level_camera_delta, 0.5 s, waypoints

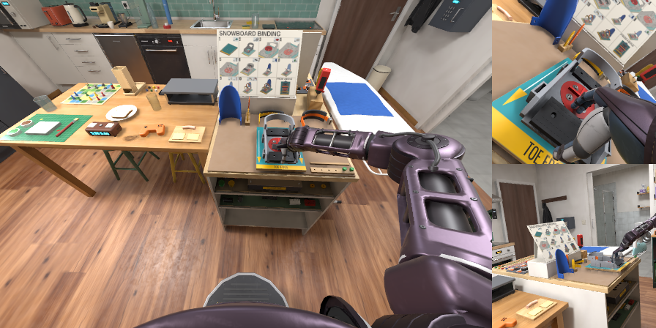R 153 518 481, -6 100 0, 1 0 100, 64, tips 13 1 104, 20 78 106, 5 77 106, -8 34 55, -18 33 48. Base. Head 0 50. Camera 573, 0 77 64, 100 0 0

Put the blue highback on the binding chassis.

R500452500500500500499t500499501i500500500m500500500r500500501l500500500 B500500500
